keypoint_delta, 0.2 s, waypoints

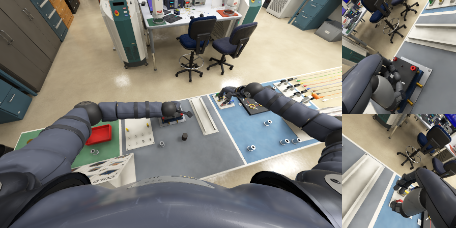R 334 583 459, 0 100 0, -25 0 97, 25, tips 15 27 125, 24 67 126, 6 66 125, -10 40 66, -22 39 60. L 30 627 383, 0 100 -1, -28 -1 -96, 0, tips 17 -35 106, 19 -55 108, 7 -44 69, -10 -41 61, -22 -41 55. Base. Head 0 59. Camera 735, 0 85 52, 100 0 0

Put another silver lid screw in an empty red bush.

R500500500501500496499500504t500500500m500500500r500500500l500500500 L525503515501500502500500503t500497499i500503499m500500500r500500500l500500500 B500500500
